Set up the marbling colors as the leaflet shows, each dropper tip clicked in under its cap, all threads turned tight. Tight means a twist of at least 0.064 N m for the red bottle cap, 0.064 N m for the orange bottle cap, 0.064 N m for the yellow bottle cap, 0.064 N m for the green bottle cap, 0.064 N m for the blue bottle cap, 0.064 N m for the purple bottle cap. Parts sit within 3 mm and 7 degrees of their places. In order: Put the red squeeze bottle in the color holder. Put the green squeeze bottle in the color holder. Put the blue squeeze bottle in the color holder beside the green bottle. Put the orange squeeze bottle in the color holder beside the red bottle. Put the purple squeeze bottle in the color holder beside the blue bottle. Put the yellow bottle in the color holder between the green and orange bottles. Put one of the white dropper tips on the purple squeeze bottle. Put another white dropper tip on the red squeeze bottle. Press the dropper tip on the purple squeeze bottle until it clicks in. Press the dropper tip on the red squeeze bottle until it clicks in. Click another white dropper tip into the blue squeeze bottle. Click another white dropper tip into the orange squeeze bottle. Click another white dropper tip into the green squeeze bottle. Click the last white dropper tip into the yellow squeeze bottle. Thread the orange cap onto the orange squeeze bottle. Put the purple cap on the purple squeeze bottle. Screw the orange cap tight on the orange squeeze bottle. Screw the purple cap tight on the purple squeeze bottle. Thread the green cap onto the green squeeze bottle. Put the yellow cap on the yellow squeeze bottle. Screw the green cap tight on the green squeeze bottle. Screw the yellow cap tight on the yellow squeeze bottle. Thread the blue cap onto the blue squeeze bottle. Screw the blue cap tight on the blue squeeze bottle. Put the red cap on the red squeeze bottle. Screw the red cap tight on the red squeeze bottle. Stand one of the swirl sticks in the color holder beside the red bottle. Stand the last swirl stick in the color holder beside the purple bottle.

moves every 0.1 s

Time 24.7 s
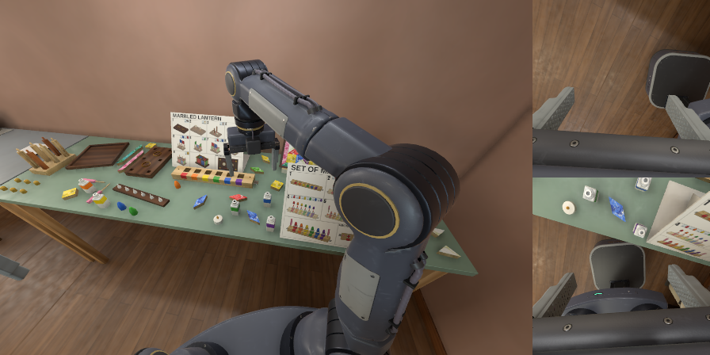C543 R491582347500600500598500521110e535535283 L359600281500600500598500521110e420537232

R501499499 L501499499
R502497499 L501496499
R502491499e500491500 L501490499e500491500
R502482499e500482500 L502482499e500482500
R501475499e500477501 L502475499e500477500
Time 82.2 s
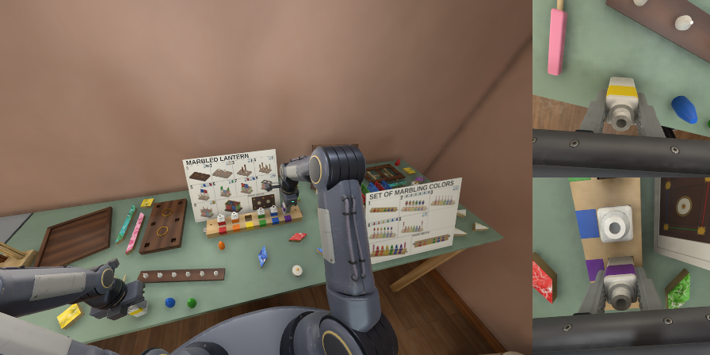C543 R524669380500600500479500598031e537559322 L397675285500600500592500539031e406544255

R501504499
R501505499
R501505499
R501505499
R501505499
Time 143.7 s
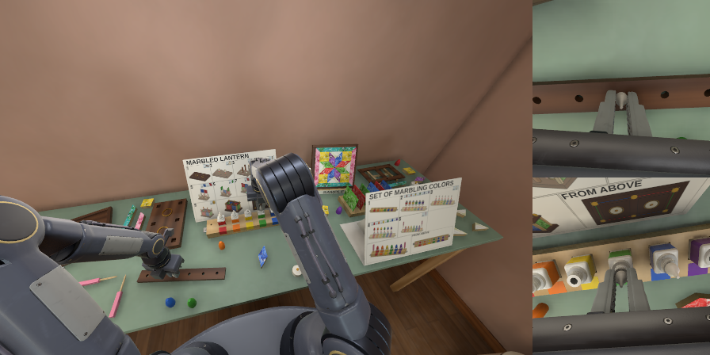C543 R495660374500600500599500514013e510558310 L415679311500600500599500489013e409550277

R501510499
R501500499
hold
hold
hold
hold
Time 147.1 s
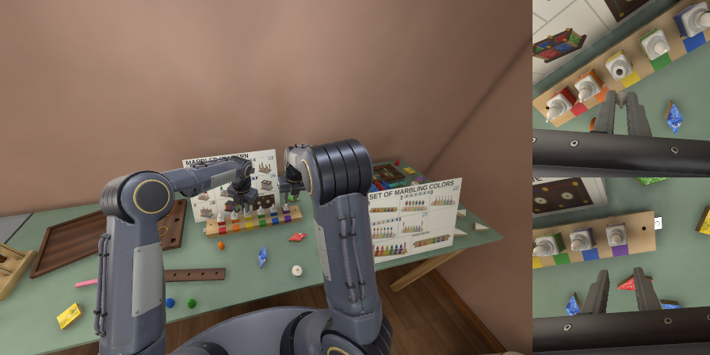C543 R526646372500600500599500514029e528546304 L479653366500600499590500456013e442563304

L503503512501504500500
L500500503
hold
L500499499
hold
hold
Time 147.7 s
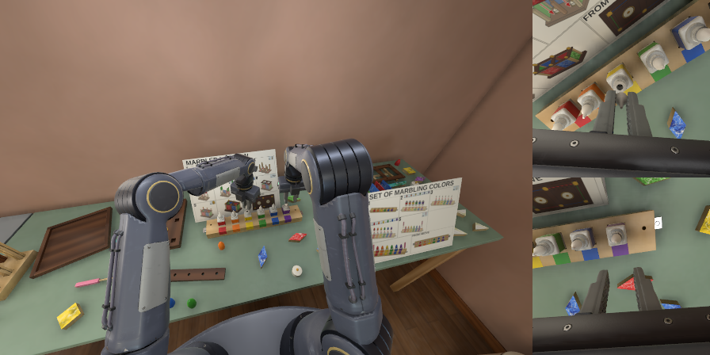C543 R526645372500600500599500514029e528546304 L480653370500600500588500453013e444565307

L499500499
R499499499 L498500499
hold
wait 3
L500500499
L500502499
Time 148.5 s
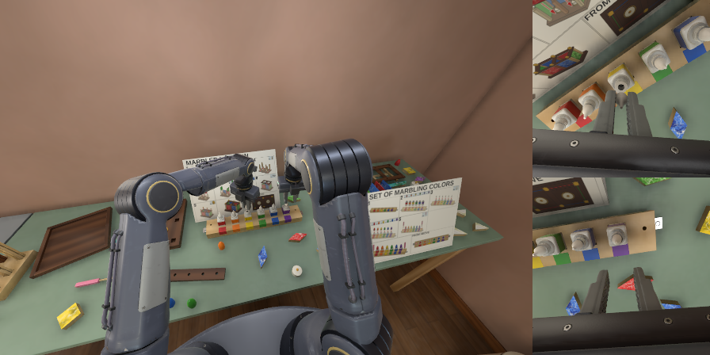C543 R526645372500600500599500514029e528546304 L480654370500600500588500453013e444566307

L500504500
L500504500
L500504500
L499503499
L499504499
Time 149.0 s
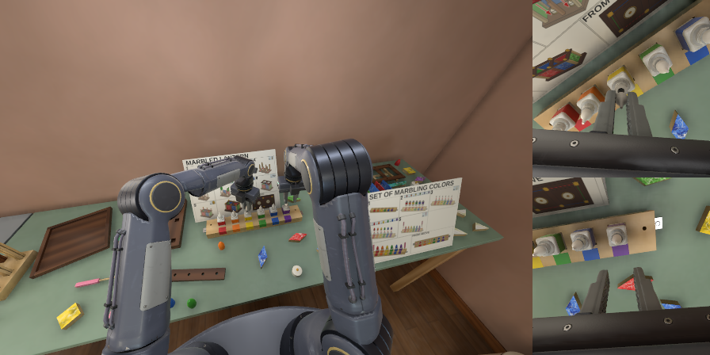C543 R526645372500600500599500514029e528546304 L480656370500600499588500453013e444567307

L500504499
L500505499
L500505499
L499504499
L499504499
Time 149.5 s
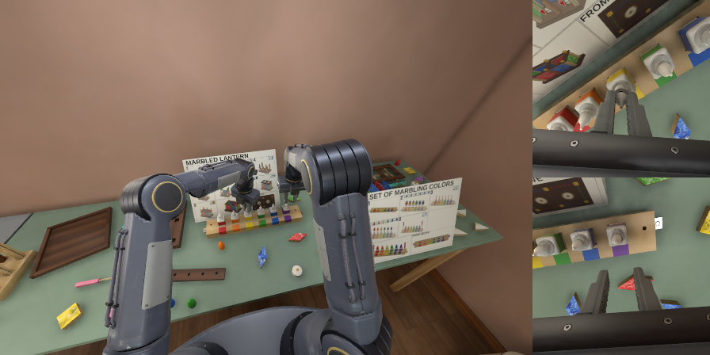C543 R526645372500600500599500514029e528546304 L480659370500600500588500453013e444568308

L500505499
L500507499
L499508499
L499509499
L499510499
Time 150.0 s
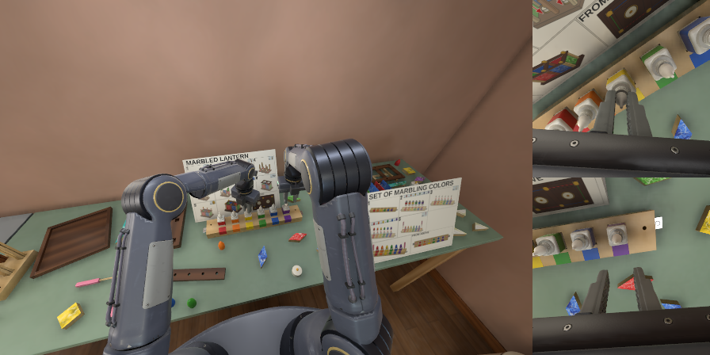C543 R526645372500600500599500514029e528546305 L480660371500600500588500453013e444569309

L499510499
L500499499
hold
hold
hold
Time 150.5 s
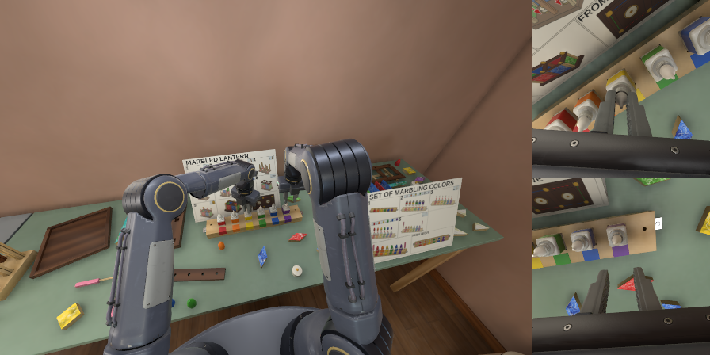C543 R526645372500600500599500514029e528546304 L480660370500600499588500453013e444568309

hold
L499500499
L499500499500500500516
hold
hold
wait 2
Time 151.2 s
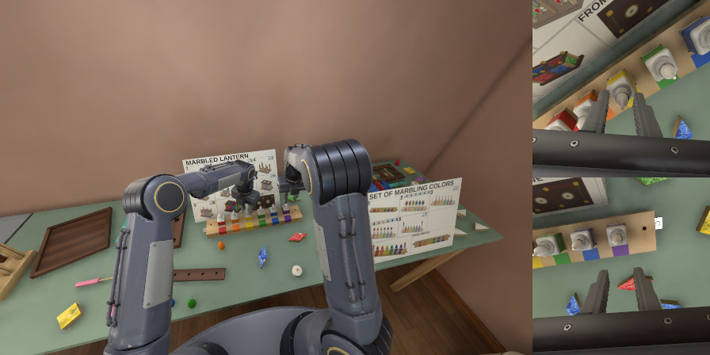C543 R526645372500600500599500514029e528546304 L480661370500600499588500453029e444569309

L500499498
hold
hold
R509502500500505499511 L500488497
R520505502501511497500 L500477493500500500511
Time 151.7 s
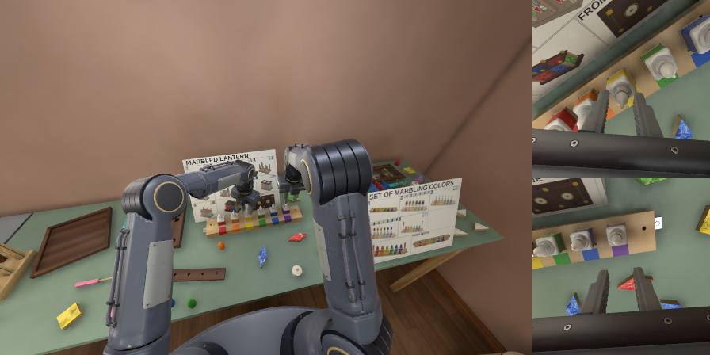C543 R527646372500600500599500512029e528546304 L480659370500600499588500453029e444568308

R533509504502518496500 L499473483500498500500
R542512505503523495500 L496478471500495500500
R547515506503525494500 L488491463500485500500
R551516507504527493500 L477505457500475500500
R551516508505527493500 L467517458500470500500
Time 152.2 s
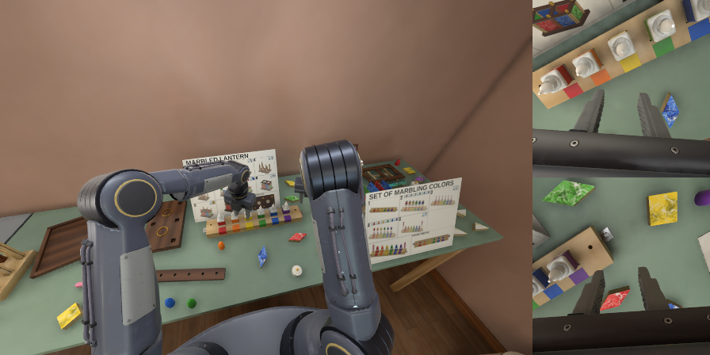C543 R548653375510599502595491472040e528550310 L475652356500600500596500471040e439555297

R548515508505527494500e496517520 L461523461500469500500
R542513507506526494500 L461524469500473500500
R539512507507526494500 L462524475500477500500
R534511506508526494500 L470519482500484500500
R531511505508526495500 L479513488500490500500
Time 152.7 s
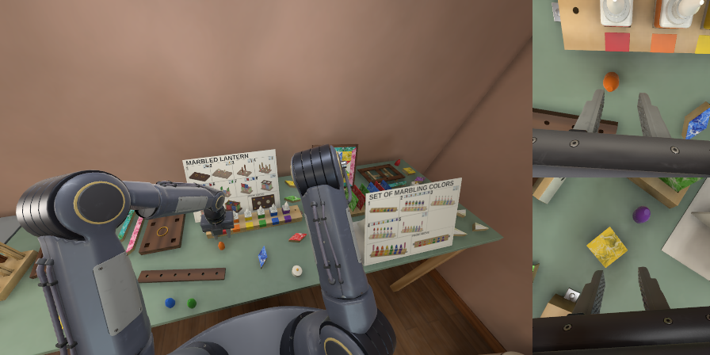C543 R571660379523597505569487429040e526559320 L456664341500600500599500516040e433550290

R529510505509526495500 L489506494500495500500
R527509505509525495500
R524508505509524495500
R520507504508521496500
R515505503507516496500
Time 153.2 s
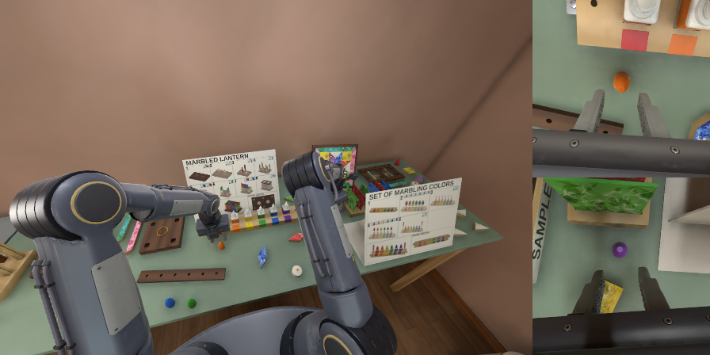C543 R584665382533594507531496405040e523568326 L453666339500600500598500521040e432550290

R509503502505511497500
R504501500503506499500
hold
hold
hold
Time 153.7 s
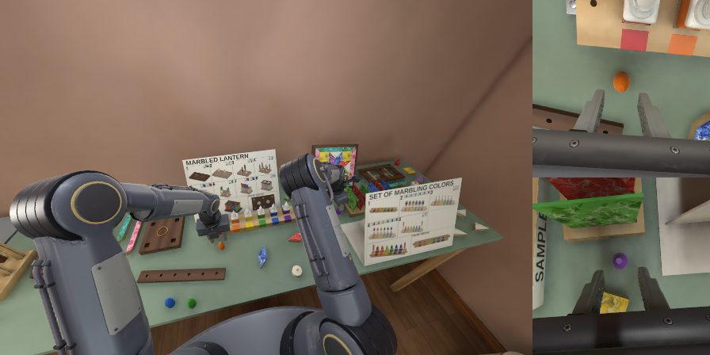C543 R587666383536593508520500402040e522571328 L453666339500600500598500521040e432550290

L500510499
L500521499
R500499499 L500528499
L500528499
L500525499
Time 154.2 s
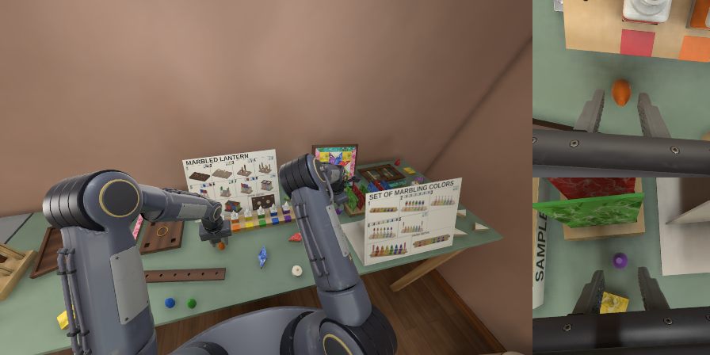C543 R587666383536593508521500402040e522571328 L453676339500600500598500521040e433555296

L500520499
L500511499
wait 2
L500499499500500500481
hold
L500500499
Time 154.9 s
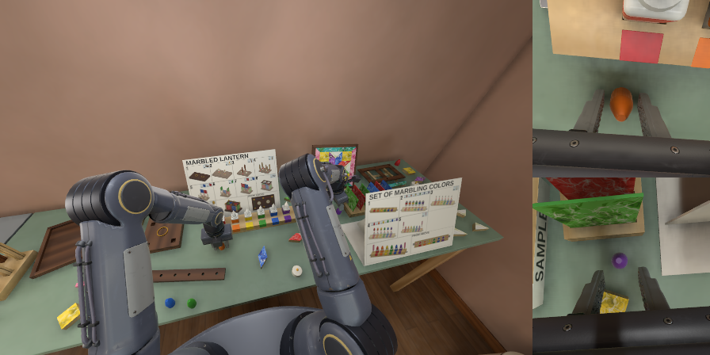C543 R587666383536593508521500402040e522571328 L453682339500600500598500521040e435558299

hold
hold
hold
hold
hold
R504509501 L500499499500500500494
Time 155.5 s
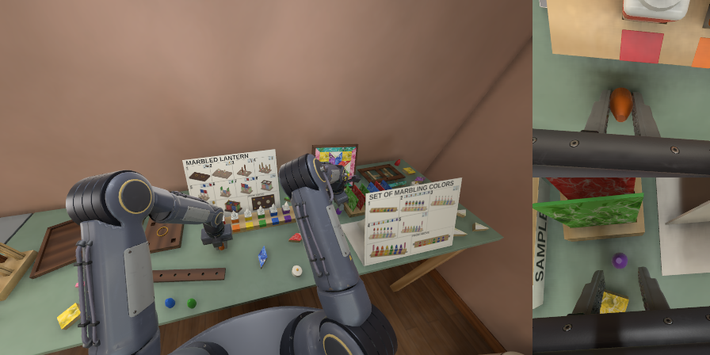C543 R587666383536593508521500402040e522571328 L453682339500600500598500521025e435558300

R508519502
R510526503
R510525502
R509523501
R508518500e504516509
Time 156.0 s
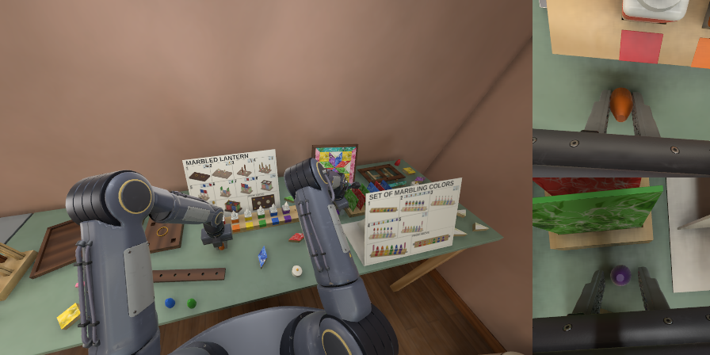C543 R591677384536593507520500402040e527578333 L453682339500600500598500521024e435558299

R504511500e501512506
Re500505502
hold
R500499499500500500481
R500499499
hold
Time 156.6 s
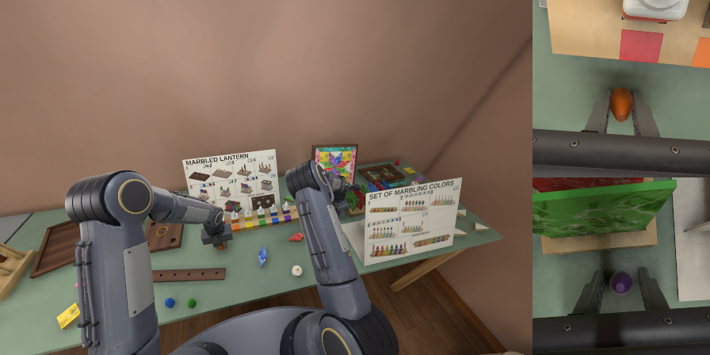C543 R593681385536593508521500402040e527581335 L453682339500600500598500521024e435558299

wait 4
R500499499500500500495
hold
hold
R498487499 L500487499500498500500
R496475500500498500500 L500475500500495500500
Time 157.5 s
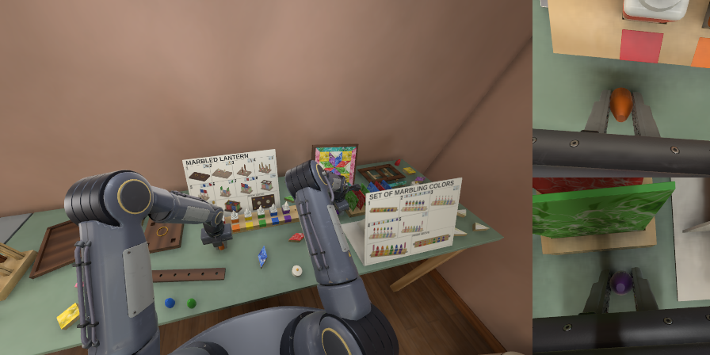C543 R593680385536593507521500402024e527580334 L453680339500600500598500522024e434557298

R488466502500494501500 L502472501500487500500
R480465503499490502500 L503476503500478500500
R472471502497484503500 L504478506500469500500
R470481499497479503500 L505477507500463500500
R474494496498478503500 L506478507500461500500
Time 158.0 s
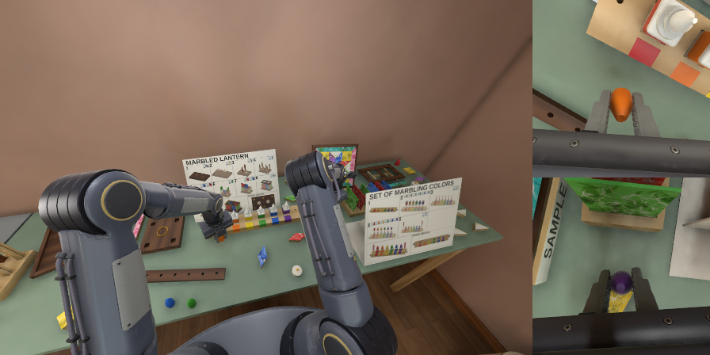C543 R582665386530594513543498410024e526566326 L455667342500600500579500562024e438551292

R480503494498480503500 L506478508500460500500
R487507494498484502500 L506478509500459500500
R492506495499489502500 L507477511500459500500e513495495
R496503497500495501500 L508478513500459500500
L508480515500459500500
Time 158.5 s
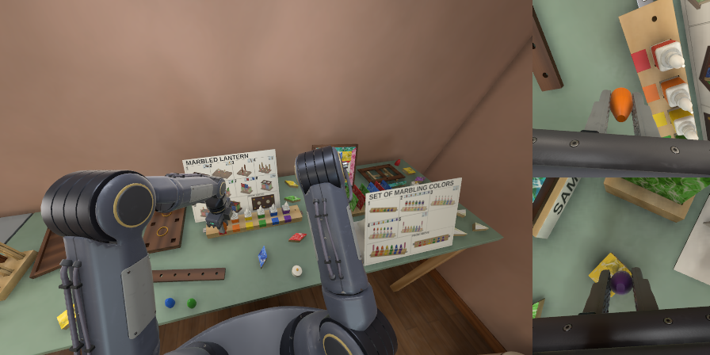C543 R575668384523596517564498423024e529561323 L459656348500600500517500599024e446547288

R499500499 L509484517500458500500
L508488519500458500500
L507493519500459500500
L506497518500460500500
R500499499500499500500 L505500517500459500500
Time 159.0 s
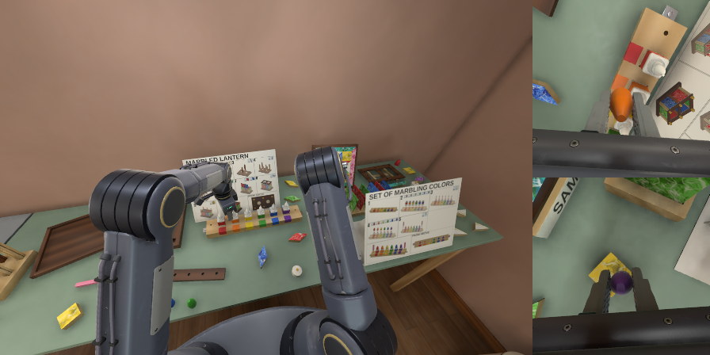C543 R575668384523596517564498423024e529562323 L463651358500600499444501583024e457551291

L504502516500459500500
L503503516500460500500
L503503514500464500500
L502502510500472500500
L501502507501481501500
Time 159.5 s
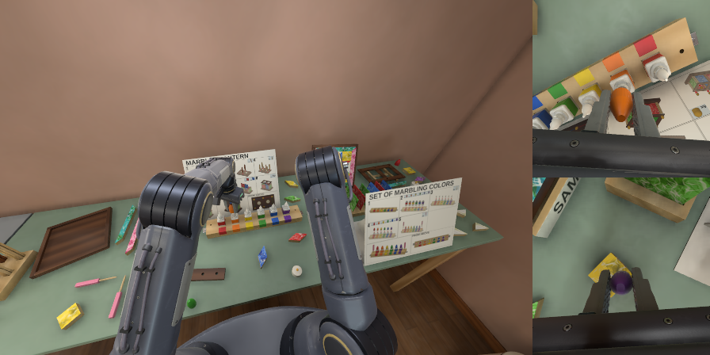C543 R575668384523596517564498424024e530561322 L465652366501600499405501531024e465557296

L500501503501490500500
hold
hold
L500499499500500500500
hold
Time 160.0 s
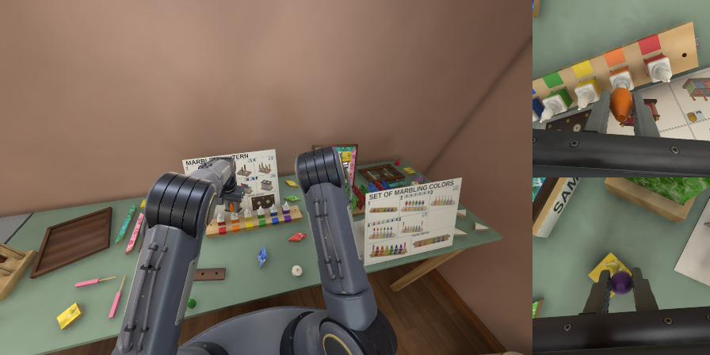C543 R575668384523596517564498424024e530561323 L465653367501600500403501523024e466558297

hold
L499506499500496500500
L498513500500492500500e512510505
L499515500500493500500e514512506
L500513499e511510505
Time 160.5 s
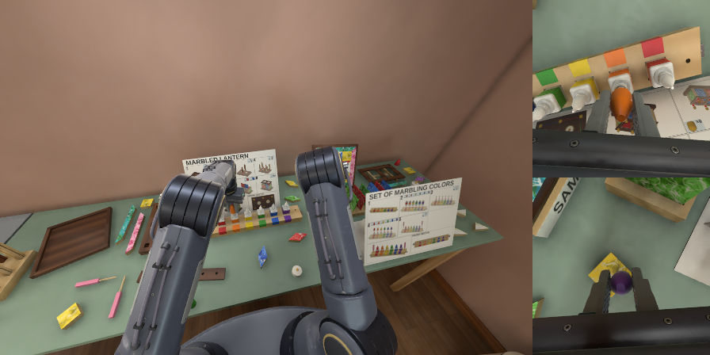C543 R575668384523596517564498424024e530561322 L465657367501600500401501515024e470560298

L500510498e508507504
L499507499e506506503
L499505499
L499504499
L499504499
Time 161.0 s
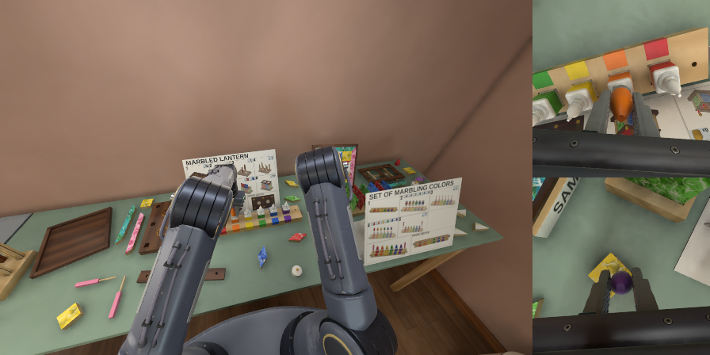C543 R575668384523596517564498424024e530561322 L465661367501600500401501514024e472563299

L499504499
hold
hold
R499499499 L500502498500525500500
L500502498501549500500
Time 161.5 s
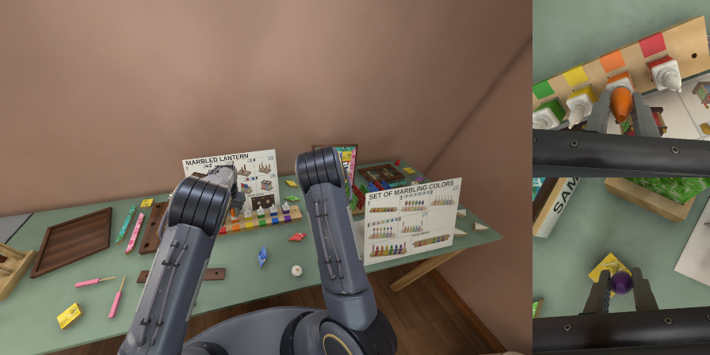C543 R575668384523596517564498424024e529561323 L465662367500600500407500536024e471563300

L499502498501560500500
L499502499500562500500
L499502499500562500500
L499502499500560500500
L499502499501561500500
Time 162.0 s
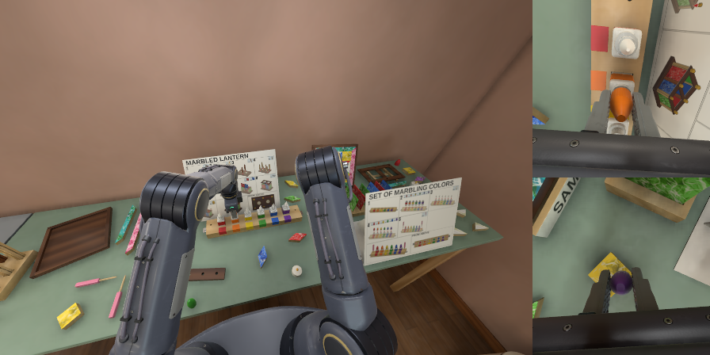C543 R575668384523596517564498424024e529561323 L465662367500600500479500598024e460561301

L499502499501561500500
L499502499500561500500
L499501499500561500500
L499501499500561500500
L499501499501562500500
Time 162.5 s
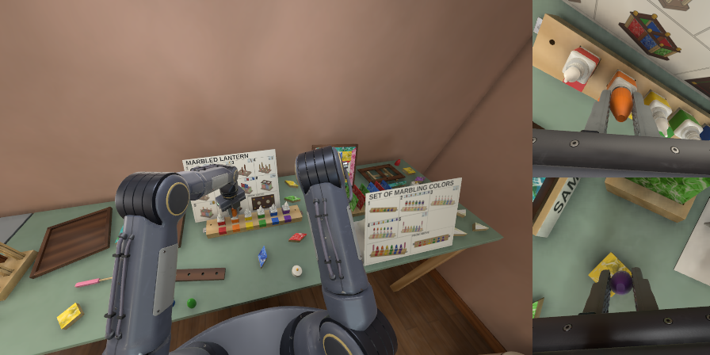C543 R575668384523596517564498424024e530561323 L465662367500600500584500554024e450561303

L499501499501562499500
L499501499501561499500
L499501499500560500500
L499501499501561500500
L499501499501563500500
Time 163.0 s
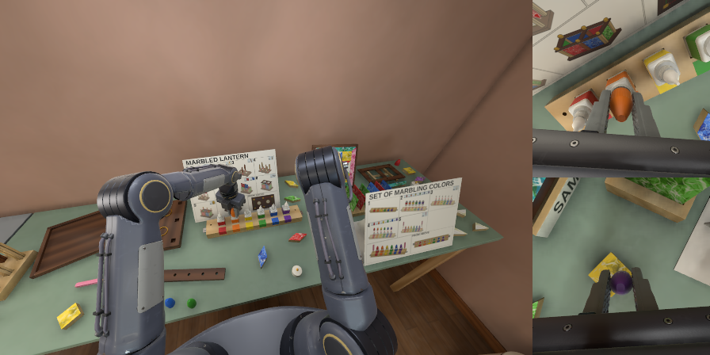C543 R575668384523596517564498424024e530561323 L465662367500600500587500450024e440563304

L499501499501562500500
L500501499500562500500
L500501499500562500500
L500501499501560500500
L499501499501560500500
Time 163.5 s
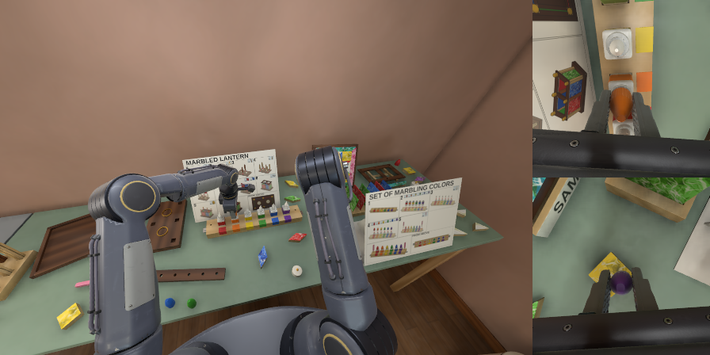C543 R575668384523596517564498424024e530561322 L465662367500600500495500400024e432567306

L499501499500561500500
L499501499500562500500
L500501499500562500500
L500501499501562500500
L499501499500561500500
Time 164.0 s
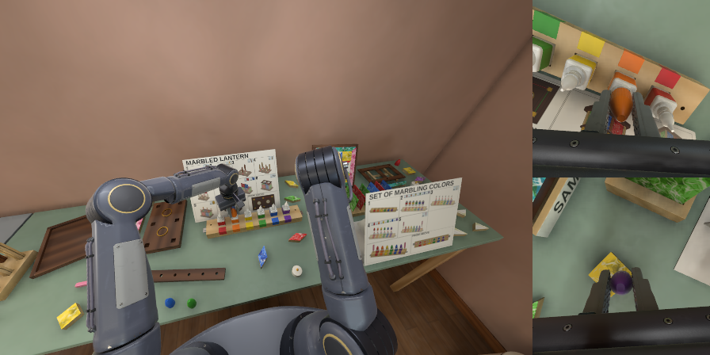C543 R575668384523596517564498424024e530561322 L465662367500600500409500459024e425572308

L499501499500562500500
L499501499500562500500
L499501498501558500500
L499501498500537500500
L499501499500515500500
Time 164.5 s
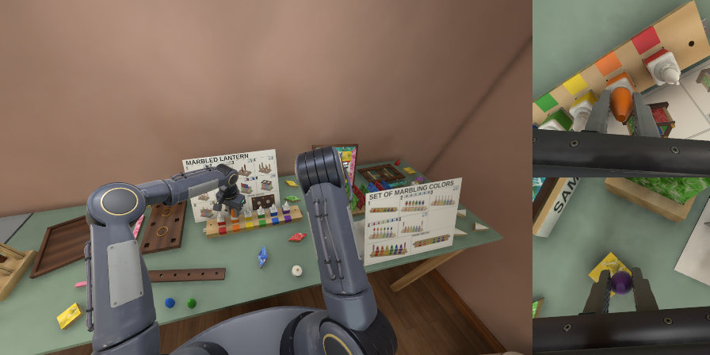C543 R575668384523596517564498424024e530561322 L465662367500600501409500542024e420576309

hold
hold
L499501499500500500510
L499501499500500500509
hold
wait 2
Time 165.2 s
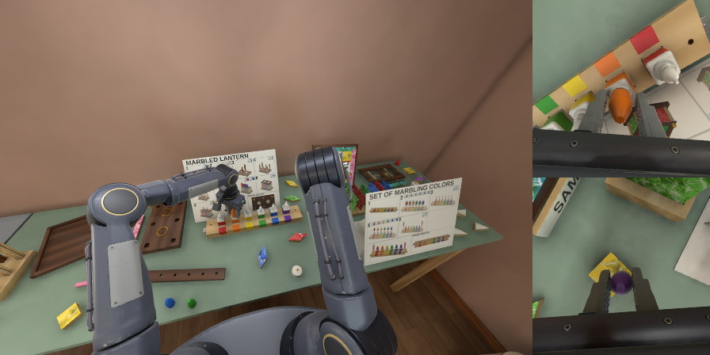C543 R575668384523596517564498424024e530561322 L465663367500600500411500545033e420577309

hold
L500499498500496500500
L500499499500477500500
L500499499500456500500
L500499499500445500500
